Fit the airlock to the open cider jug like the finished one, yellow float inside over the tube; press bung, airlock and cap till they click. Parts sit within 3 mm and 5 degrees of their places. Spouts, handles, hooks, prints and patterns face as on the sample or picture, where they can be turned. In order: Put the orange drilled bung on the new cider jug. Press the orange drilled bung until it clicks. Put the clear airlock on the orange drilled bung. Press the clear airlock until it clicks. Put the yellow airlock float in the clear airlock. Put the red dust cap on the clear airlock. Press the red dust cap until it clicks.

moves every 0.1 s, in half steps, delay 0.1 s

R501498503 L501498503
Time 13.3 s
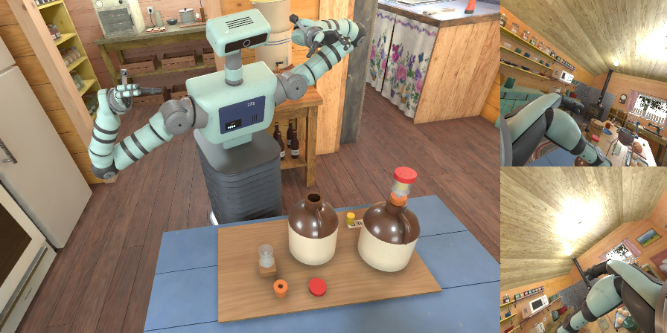C537 R430565415599494485484457411081t513490603i518589604m503590605e355643450 L545564454471525408411529536080t513510603i518411604m503411605e592579548

R500504500e486494522 L502506501
R502522497e473496540 L502522497502500501500e506524490
R502538497502500501500e472506546 L503538495e509546480
R502548497e477516545 L503548495e512558479
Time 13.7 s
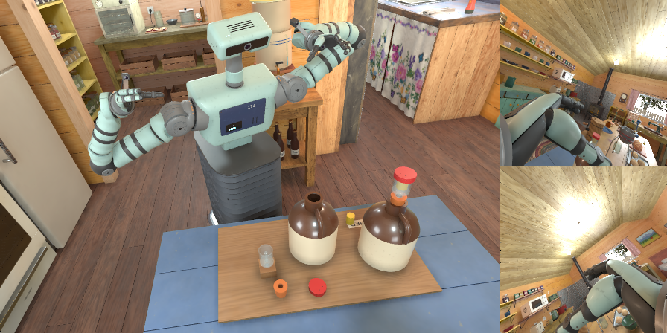C537 R430569414599494484484457411081t513490603i518589604m503590605e352642455 L546568453471526408411529536080t513510603i518411604m503411605e593581547

R503548499e490532526 L501550498e511560481
R500542504e505554491 L499542506e510558483
R497528510e513560464 L497528510e507552483
R495510513497500498500e514544458 L495508513498500499500e500536491
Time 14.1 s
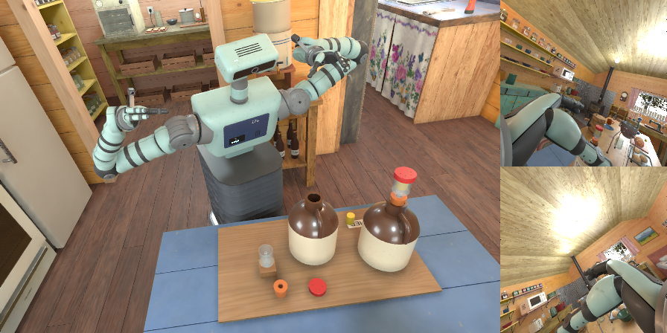C537 R431580413599495484484458411081t513490603i518589604m503590605e350650460 L546579453471526408411528536080t513510603i518411604m503411605e595594542

R496496511e508520473 L496496511
L497492510
L497496505498500499500
hold
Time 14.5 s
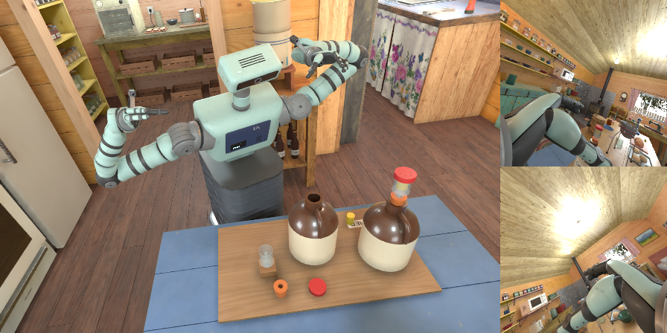C537 R430580415599494484483457411081t513490603i518589604m503590605e352655454 L545579454471525408411529536080t513510603i518411604m503411605e595599542

hold
Rm500499500
Ri498500500m500487500 L501498503
Ri497500500m500460488
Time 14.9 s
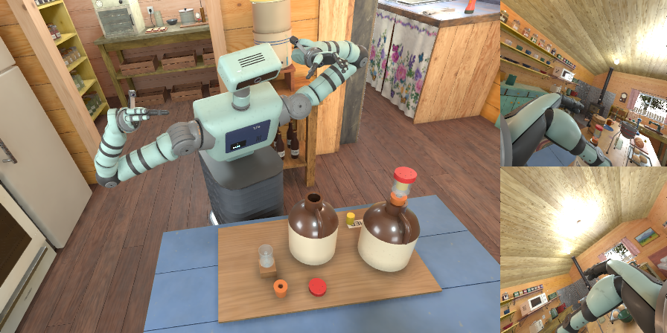C537 R430581415599494484483457411081t513490603i518589604m503589605e352655454 L545579454471525408411529536080t513510603i518411604m503411605e595599542

Ri496500500m501453471
Rm502463460
Ri498500500m502483468
hold
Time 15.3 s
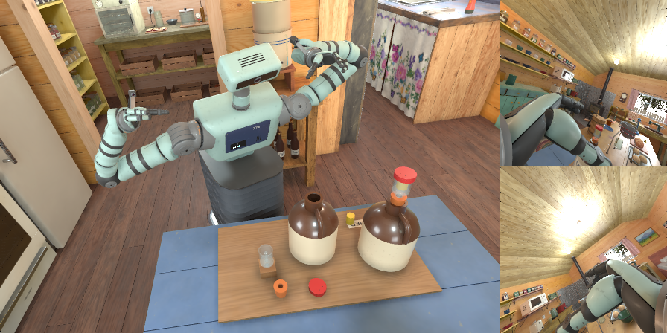C537 R430581415599494484483457411062t513490603i514589604m505539573e352655454 L545579454471525408411529535080t513510603i518411604m503411605e595599542

hold
Rm500499498
R501502494502496501500t500505501i500495501
R505510478503490504500t500511501i500489501m500500499
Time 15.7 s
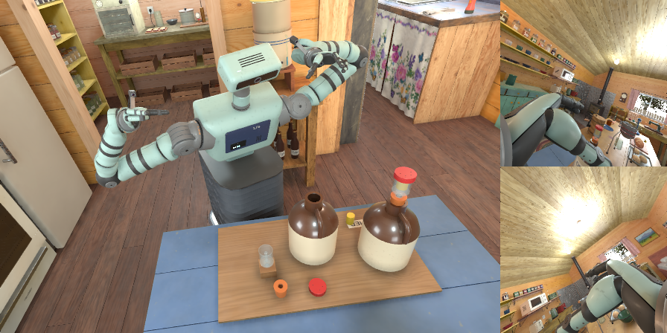C537 R430581415599494485484457411060t513490603i513589604m505537563e352655454 L545579454471525408411529535080t513510603i518411604m503411605e595599542

R513522457505486507500t500512501i500489501
R517532436506482510500t500513500i500488500
R523542426507480513500t500512500i500489500
R527548421506480515500t500505500i500494500
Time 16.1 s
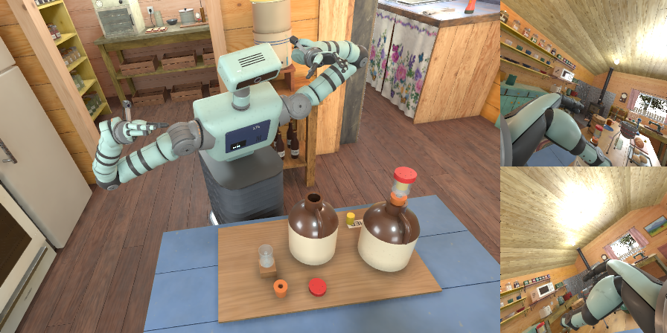C537 R433587403600500497497460409039t513504605i513575605m505537562e353656451 L545579454471525408411529535080t513510603i518411604m503411605e595599542

R531552423506482515500t501517499i501482499m500500498
R534556425507484516500t500501500i500498500m499500500
R539560430507484516500t500514498i500486498m500500499
R544560433506486517500t499496500i499506500m500500501
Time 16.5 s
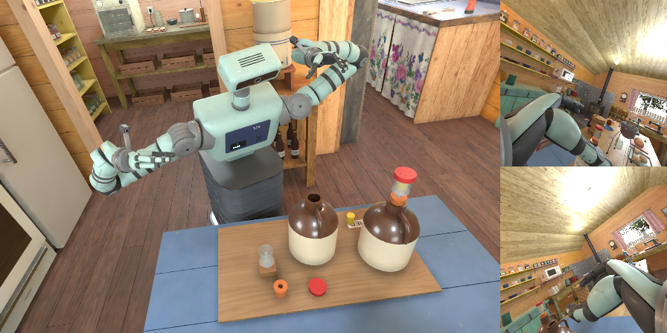C537 R441600387599511512515465408023t513514604i514563605m505537561e356655443 L545579454471525408411529535080t513510603i518411604m503411605e595599542

R545562436506488517500
R547564439506490517500
R550566443505492519500
R551566446505494519500
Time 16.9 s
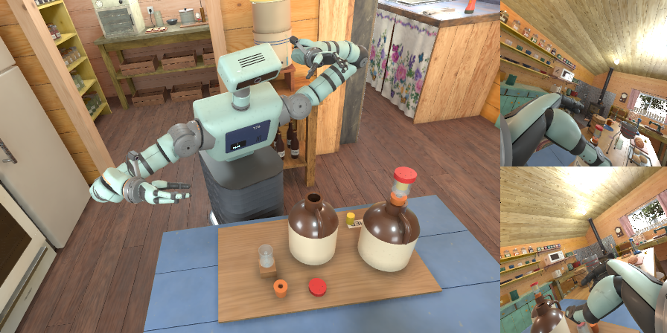C537 R451615373595522522528472408027t512512604i513567605m505537562e361652432 L545579454471525408411529535080t513510603i518411604m503411605e595599542

R551566448505498519500
R555566450505500519500
R554566452505500519500
R554566452505502521500
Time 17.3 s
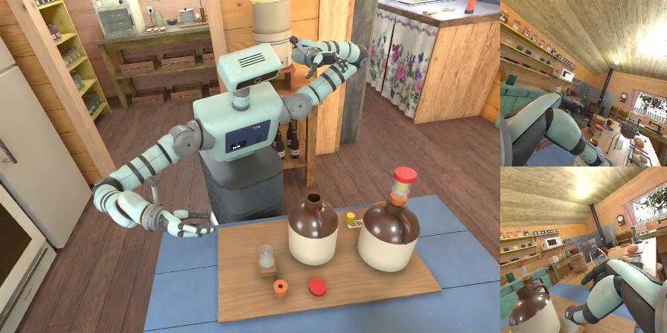C537 R463631361591533526534480408028t512511604i513568605m505537562e367648423 L545579454471525408411529535080t513510603i518411604m503411605e595599542

R557566451507504520500
R557564451507508520500
R556562453505510519500
R555558455505510519500
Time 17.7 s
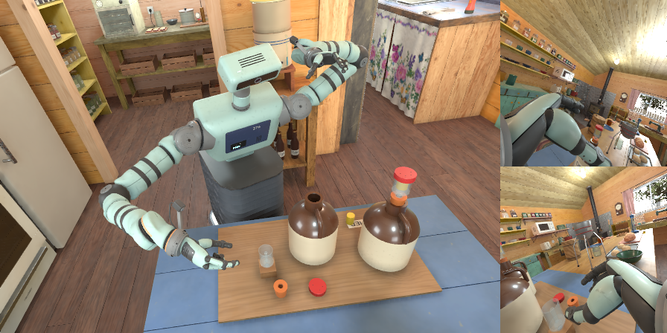C537 R475646350586545526533490406028t512511604i513568605m505537562e377647412 L545579454471525408411529535080t513510603i518411604m503411605e595599542

R552552460506510517500
R545544468506512515500
R538534477504512514500
R533524491503508511500
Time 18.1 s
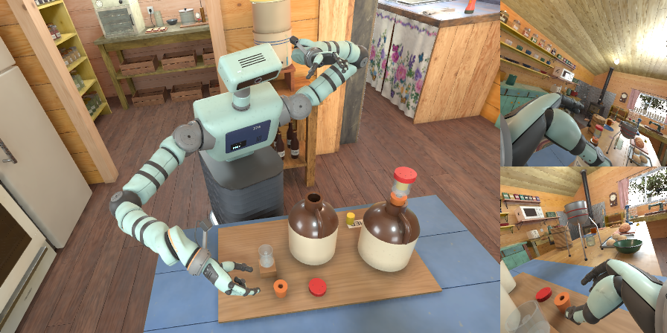C537 R485658341582553522528498404028t512511604i513568605m505537562e388648405 L545579454471525408411529535080t513510603i518411604m503411605e595599542

R522512498502504505500
R509504500
R502498501500502500500
hold
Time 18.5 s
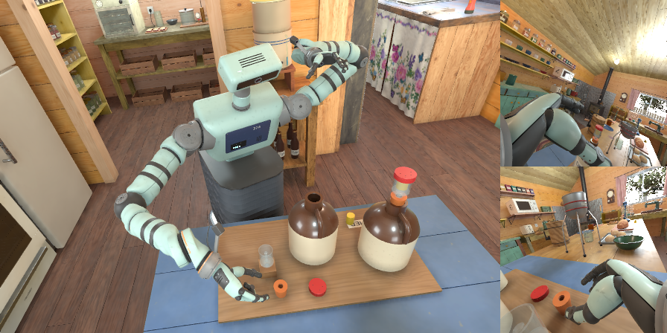C537 R489662340580556521525500403028t512511604i513568605m505537562e393648402 L546579454471525408411529535080t513510603i518411604m503411605e595599542

hold
R513506505
R527516508
R534520509
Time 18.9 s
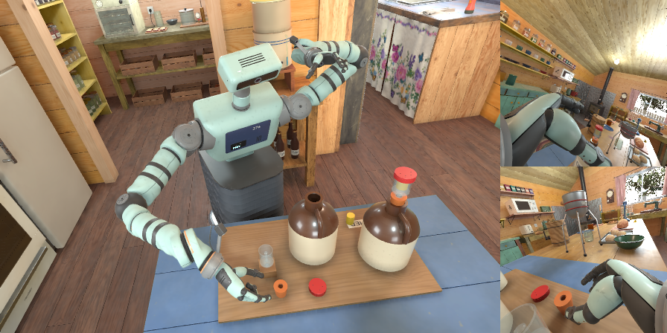C537 R491663340580556521525500403028t512511604i513568605m505537562e393648402 L545579454471525408411529535080t513510603i518411604m503411605e595599542

R532518508
R526514507
R521510507t501501500i500499500
R515508506i500498500
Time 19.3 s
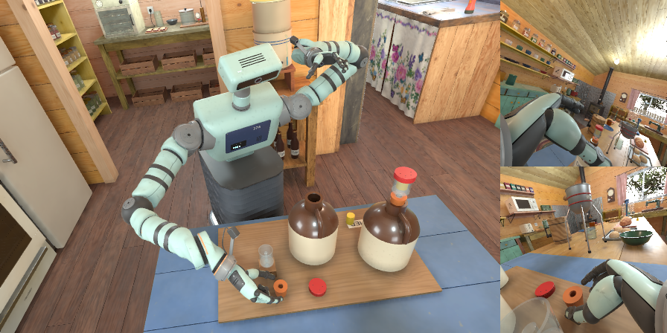C537 R498667342580556521525500403028t512511604i513568605m505537562e398651401 L546579454471525408411529535080t513510603i518411604m503411605e595599542

R509504505t500501500
R505502503t500501500
hold
hold
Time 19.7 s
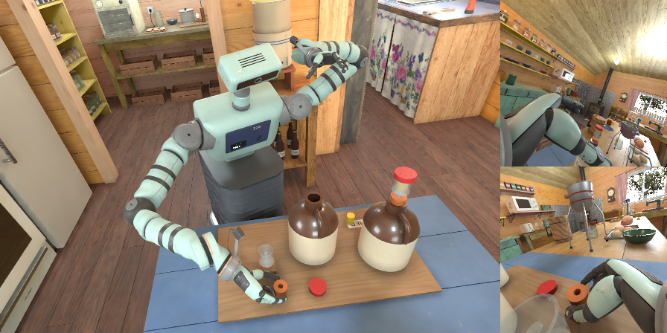C537 R500669342580556521525500403027t513512604i513566605m505537562e399652400 L546579454471525408411529535080t513510603i518411604m503411605e595599542

Rt500503500i500497500
R498496504t500505500i500495500
hold
Rt500504500i500495500
Rt500504500i500496500
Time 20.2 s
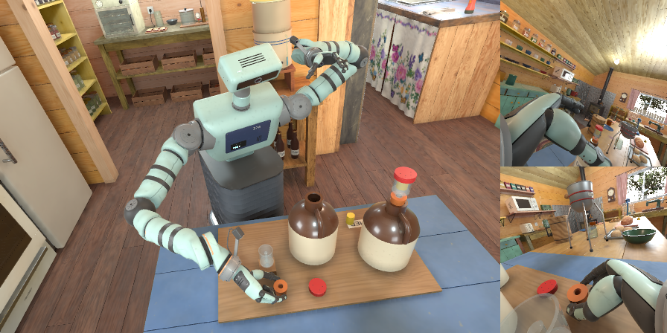C537 R500669342580556521525500403020t513516604i513562605m505537562e399652400 L545579454471525408411529535080t513510603i518411604m503411605e595599542

Rt500504500i500496500
Rt500499500i499500500
Rt500504499i500496499
Rt500509498i501491498m500500497
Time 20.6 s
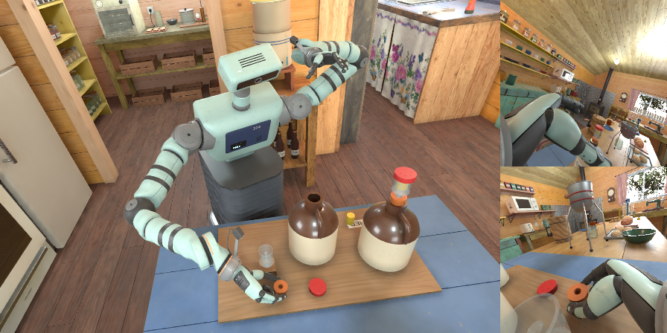C537 R500669342580556521525500403018t513517605i512560605m505537562e399652400 L546579454471525408411529535080t513510603i518411604m503411605e595599542

Rt501512497i502488497
R499492502
R502474501t501512498i502488498m500500497
R504452500500498500500
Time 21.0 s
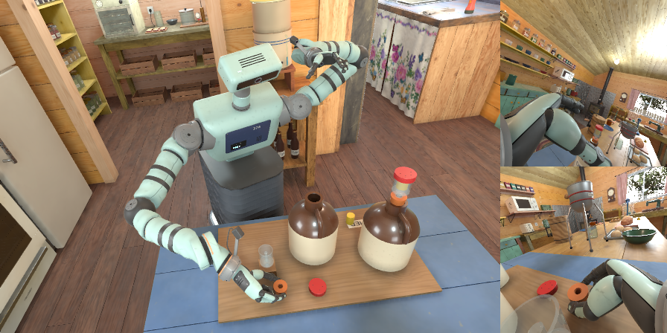C537 R500668342580556521525500403016t513519604i513558605m505537559e399652400 L545579454471525408411529535080t513510603i518411604m503411605e595599542

R517430494499494502500m500500497
R528416490499492502500m500500497
R529404505499490502500
R527398526499488502500
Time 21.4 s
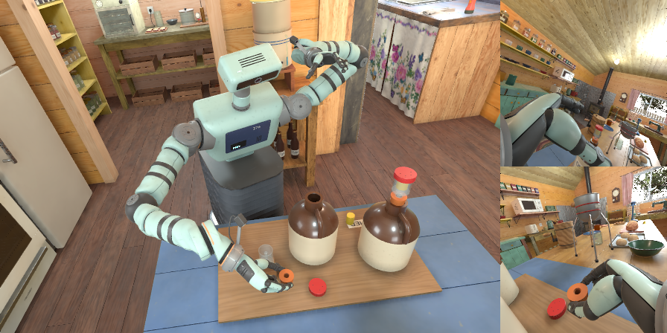C537 R504653341579557524529501404016t513519604i514558606m505537556e404645397 L546579454471525408411529535080t513510603i518411604m503411605e595599542

R521398544498490499500m500500498
R519402556498490499500
R520410563500490500500
R527418567501492498500
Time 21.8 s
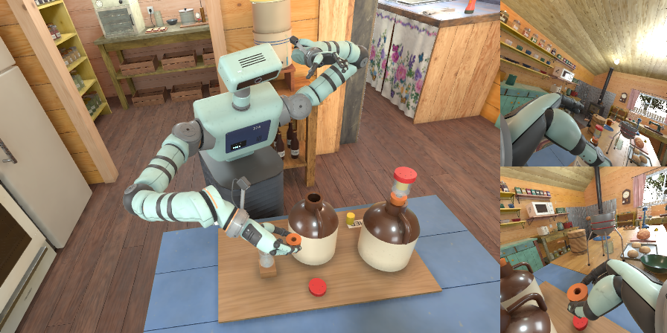C537 R509631351576558530537500407016t513519604i514558606m505537554e407635395 L545579454471525408411529535080t513510603i518411604m503411605e595599542

R536428570501492498500
R543438572501492498500t502512497m500501499e533478493
R543460567501494498500
R542482557501496498500
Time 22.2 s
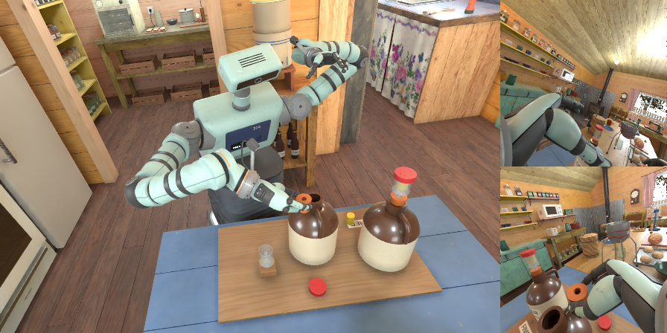C537 R518617366575557534542500409016t513519604i514558606m505537553e411627394 L546579454471525408411529535080t513510603i518411604m503411605e595599542

R535498544501496498500
R524508531
R511508517
hold
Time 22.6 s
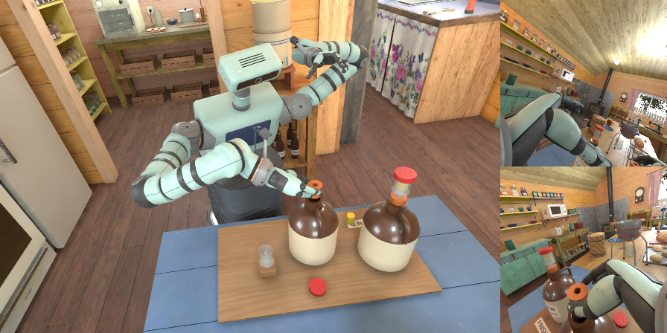C537 R525618374574556536544500410016t514520604i514558606m505538553e416627394 L546579454471525408411529535080t513510603i518411604m503411605e595599542

hold
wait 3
R496494503
hold
hold
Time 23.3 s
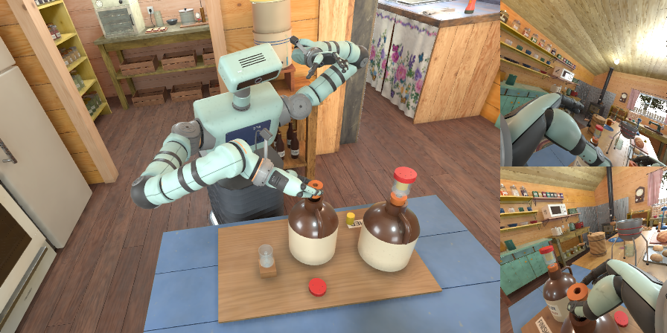C537 R525618375574556536544500410016t514520604i514558606m505538553e416627393 L546579454471525408411529535080t513510603i518411604m503411605e595599542

hold
R497504505498500504500
R495512509
R496512507499500502500
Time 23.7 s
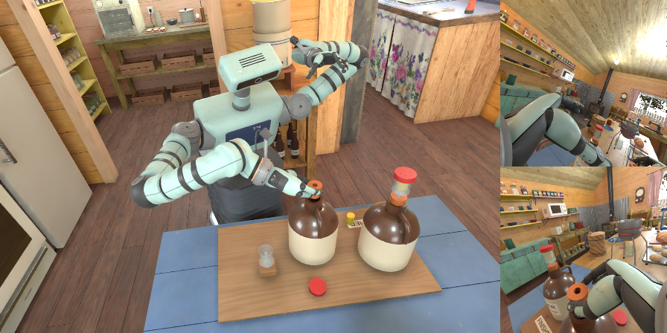C537 R524619375574557536544500410016t514520604i514558606m505538553e416627394 L546579454471525408411529535080t513510603i518411604m503411605e595599542

R498510504
R499510502
R499508502
R499504502
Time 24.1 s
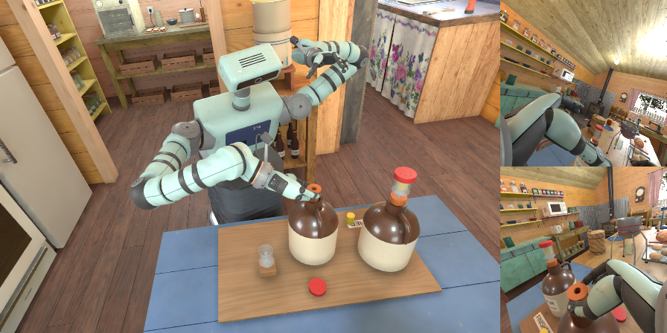C537 R524622376573558536544500410016t514520604i514558606m505538553e415628394 L546579454471525408411529535080t513510603i518411604m503411605e595599542

hold
hold
Rt499508498i500491497
Rt500503499i500497499
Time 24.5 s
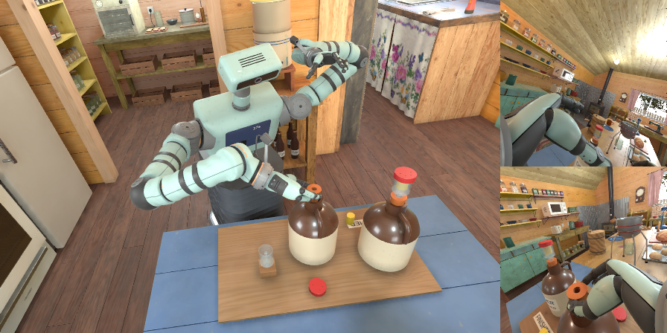C537 R524622376573558536544500410016t515520604i514558606m505538553e415628394 L546579454471525408411529535080t513510603i518411604m503411605e595599542

Rt500499500i500501500
Rt500499500i501502500
Rt500498500
R498496504t500498500i500502500
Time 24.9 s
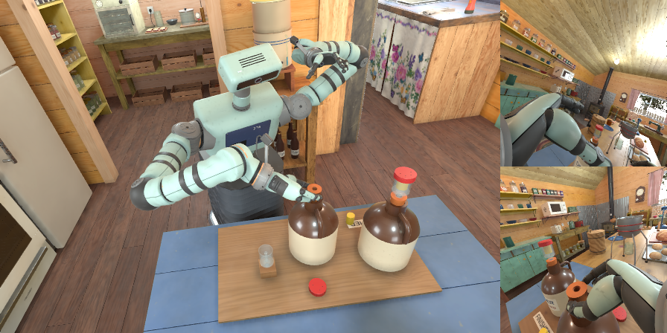C537 R524623375573558536544500410018t515518604i514560605m505538553e415628394 L546579454471525408411529535080t513510603i518411604m503411605e595599542

Rt500495500i500506500m500500501
Rt499496500i499505500m500499505
Rm500498506
Rt498499500i499501500m500499506
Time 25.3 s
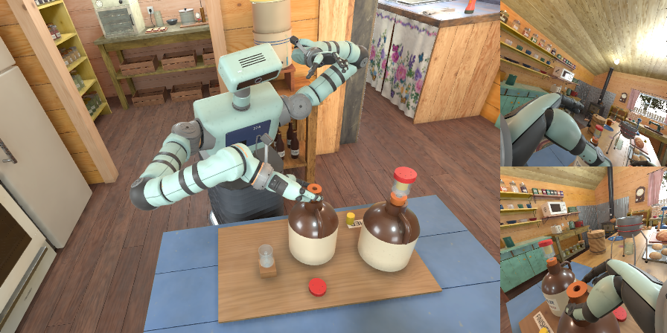C537 R524623376573558536544500410024t514514604i514565605m505537555e415628394 L546579454471525408411529535080t513510603i518411604m503411605e595599542

R499494502t498497500i499502500m500500505
R499480502498500504500t499492500i500507500
R498466504496500507500i500507500m500500503
R493468517493500512500
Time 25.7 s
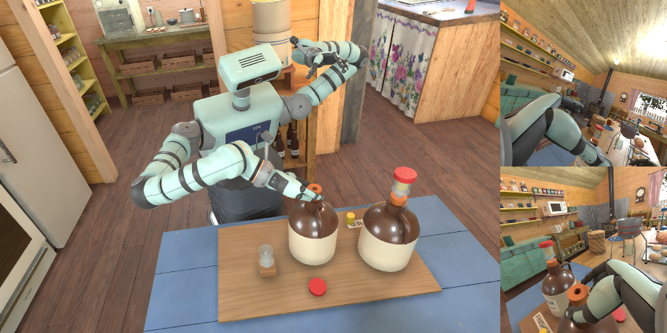C537 R524620376572559535544500410031t513510604i513569605m505536561e415627394 L546579454471525408411529535080t513510603i518411604m503411605e595599542

R486476529490500518500t500498500m500500501
R483484534489500519500
R483494534491500520500
R489504524495500513500
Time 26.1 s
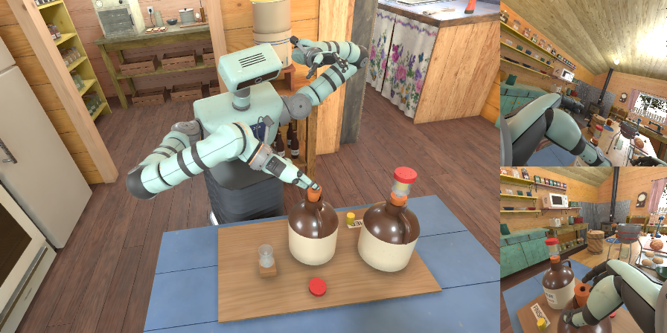C537 R521617381564570531544500410036t513506604i513572605m505536562e415619395 L546579454471525408411529535080t513510603i518411604m503411605e595599542

R494510511497500505500
R498510504
R498508504
R498506504
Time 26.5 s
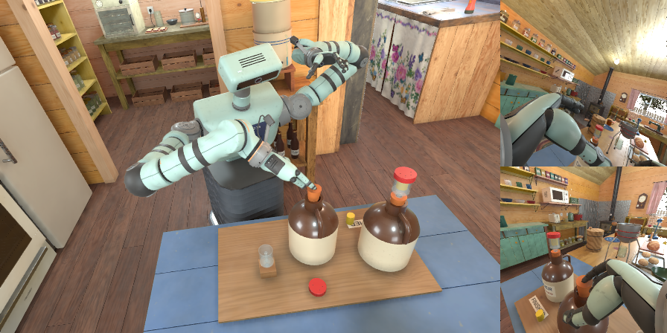C537 R520619383561574529544500410036t513506604i513573605m505536562e415617395 L546579454471525408411529535080t513510603i518411604m503411605e595599542

R497508501i499500500
R497510501
R499510502i498498500
R497512501
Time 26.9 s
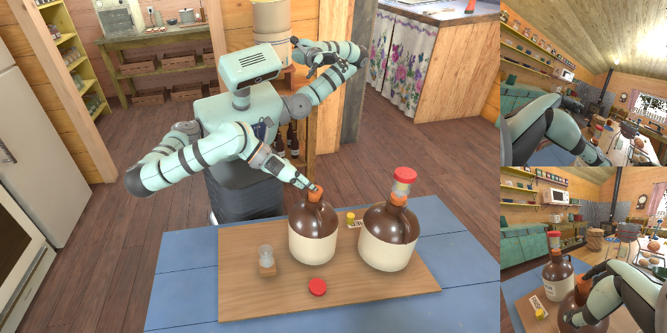C537 R520620384561574529544499410038t513506604i515576605m505536562e414618395 L546579454471525408411529535080t513510603i518411604m503411605e595599542

R497514501i497495500
R497512501i497495500
R497514501
R497516501
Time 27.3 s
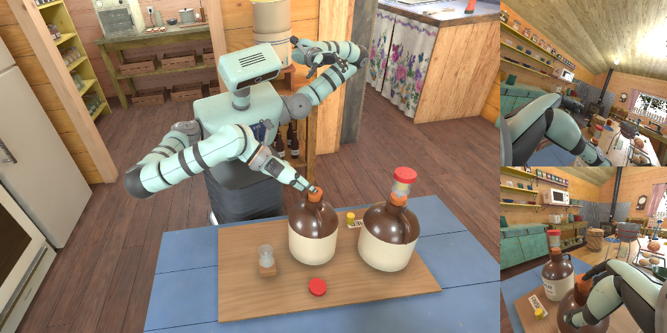C537 R520622384562573528544498410037t513506604i515575605m505536562e414619395 L546579455471525407411529535080t513510603i518411604m503411605e595599542

R497518501i496493500
R497522501
R500524500i495491500
R500524500i495489500
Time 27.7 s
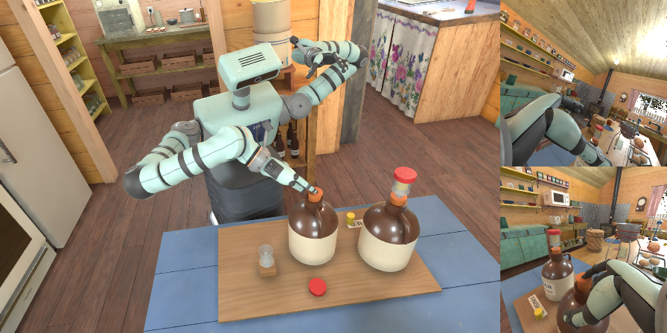C537 R520623384562573527544496410038t513506604i517577605m505536562e413620395 L546579455471525407411529535080t513510603i518411604m503411605e595599542

R500526500i494489500
R500526500i493487500
hold
Ri492485499
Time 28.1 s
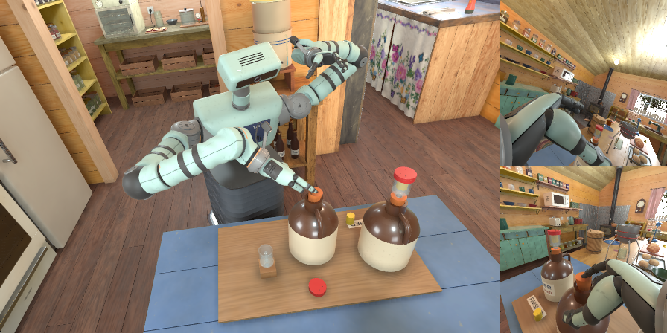C537 R520623384563573526544495410038t513506604i518578605m505536562e412620395 L546579455471525407411529535080t513510603i518411604m503411605e595599542

Ri492484499
R501522498i491483499
R500508500i491483499
R499492502i491482499
R497478501
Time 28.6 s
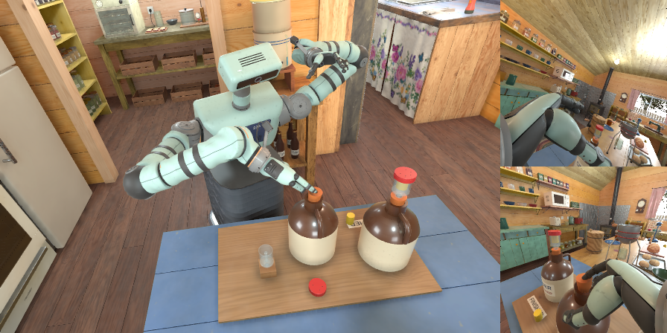C537 R520622384562573527544496410037t513506604i514575605m505536562e413620395 L546579454471525408411529535080t513510603i518411604m503411605e595599542

R494468503i495484499
R494474506
Ri497501500
Ri499510500
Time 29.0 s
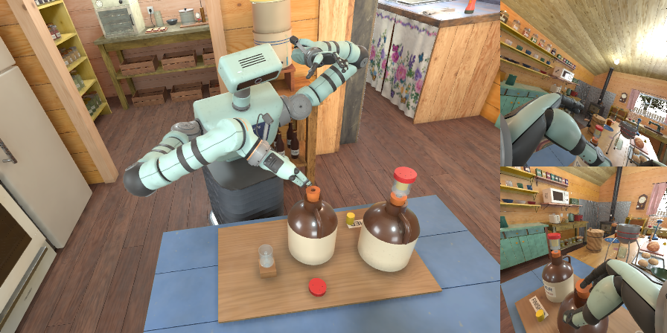C537 R520618384561574529544499410029t513506604i512560605m505536562e414616395 L545579454471525407411530535080t513510603i518411604m503411605e595599542

Ri500512500
Ri501509500
hold
R496500503
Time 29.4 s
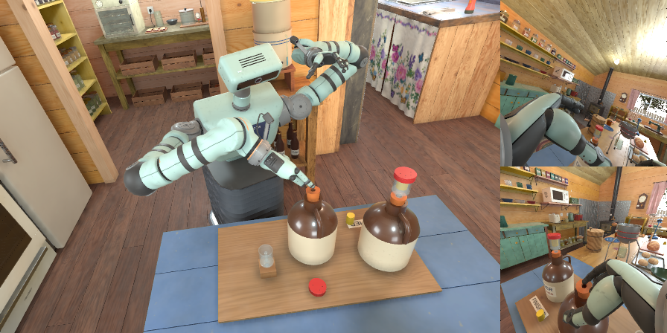C537 R520618384561574529544500410035t513506604i512572605m505536562e414616395 L546579454471525408411529535080t513510603i518411604m503411605e595599542

R499508502
R500514500
R500514500
R497510501
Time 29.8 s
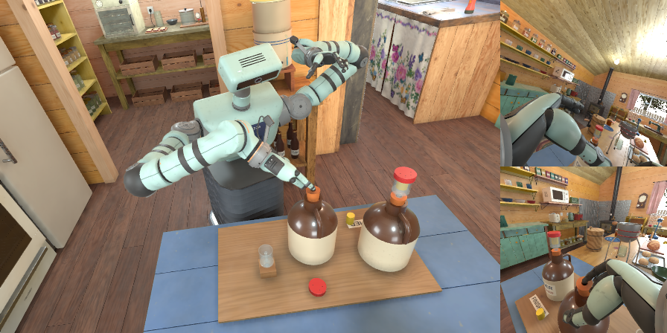C537 R520620384561574529544500410035t513506604i512572605m505536562e414617395 L546579454471525408411529535080t513510603i518411604m503411605e595599542

R497510501
R499512502
R499514502
R500516500
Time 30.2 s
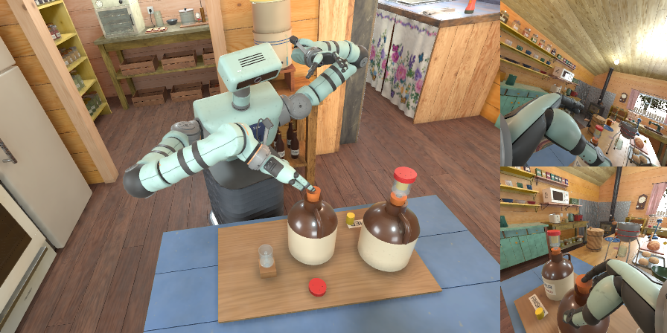C537 R520621384561574529544498410036t513506604i514572605m505536562e413618395 L545579455471525407411530535080t513510603i518411604m503411605e595599542

R500518500
R500520500
R500522500
R501524498
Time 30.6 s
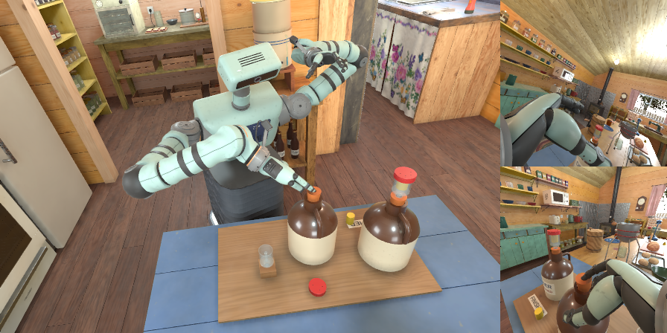C537 R519623384562573528544497410037t513506604i516575605m505536562e413619395 L545579455471525407411530535080t513510603i518411604m503411605e595599542

R503526499i495497500
R503528499i494496500
Ri493495500
Ri492494500
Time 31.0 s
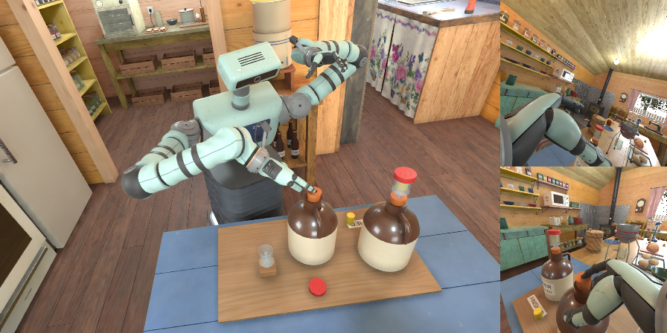C537 R519623384563573527544495410038t513506604i518576605m505536562e412620395 L545579455471525407411530535080t513510603i518411604m503411605e595599542

R504526497i491493500
Ri491493500
Ri490492500
R502526496i490491500
R500526496i490491500
R500526496i489490499
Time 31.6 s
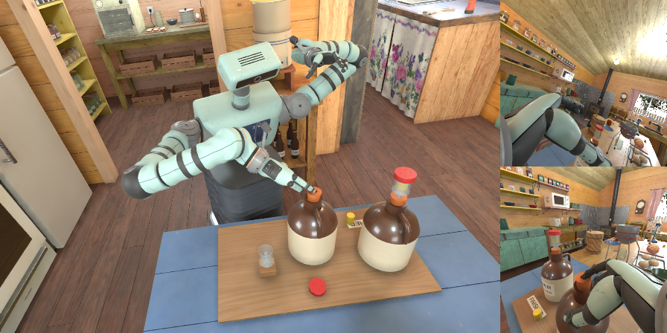C537 R519623384563573526544494410037t513506604i518575606m505536562e412621395 L546579455471525407411529535080t513510603i518411604m503411605e595599541

Ri489490499
R497528496i489490499
Ri489490499
Ri488489499
Ri488488499
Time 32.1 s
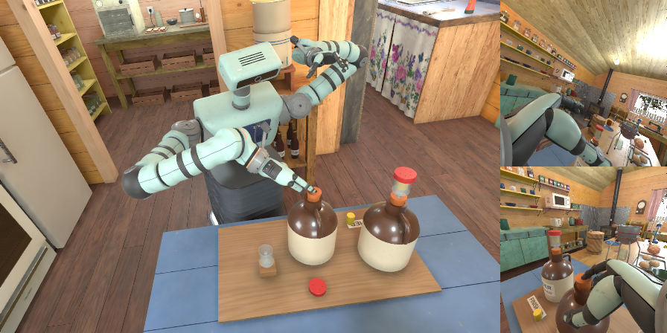C537 R519624384563573527544494410036t513506604i515574606m505536562e411621395 L546579455471525407411529535080t513510603i518411604m503411605e595599542

R499524497i489489499
Ri489489498
R496522498i490489498
R496512498
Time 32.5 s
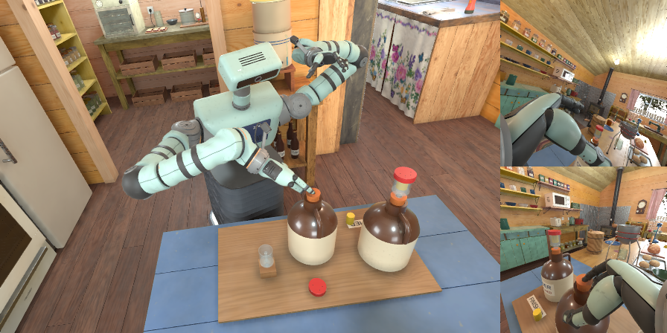C537 R519623384563573527545494411036t513506604i513573606m505536562e411621395 L546579455471525407411529535080t513510603i518411604m503411605e595599542

R495498497i491488498
R495488497
R491476500i493491499
R479462497i493494499
